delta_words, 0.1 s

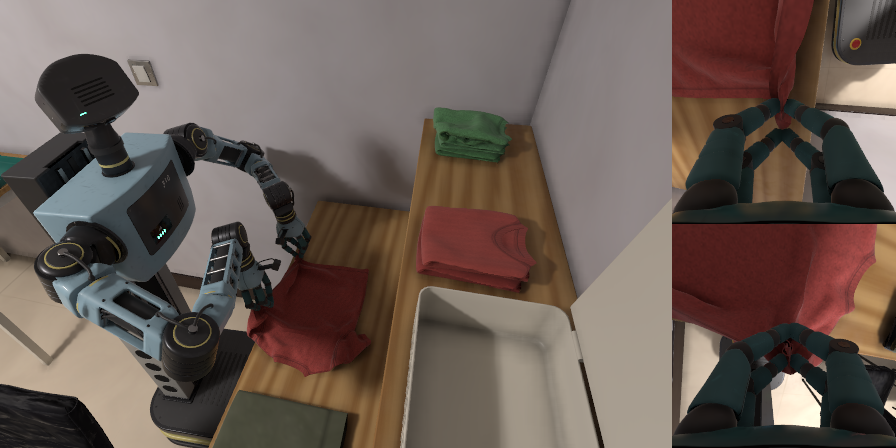R -234 836 611, 23 96 -17, 0 -17 -99, 0, tips 18 1 130, 19 10 131, -19 13 130, -19 -2 130. L -158 871 836, 18 98 -5, -95 19 25, 0, tips 18 6 132, 19 -10 133, -19 -7 132, -19 3 133. Base. Camera 921, -3 67 74, 100 5 0

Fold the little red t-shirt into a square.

R right 19 up 1 near 5 tipaway 1 ccw 2 tipleft 1 open 1t500524483i500462473m500465476r500533472 L right 4 down 1 near 1 tipaway 1 tipleft 1t500485493i500523488m500522488r500478487 B500500500
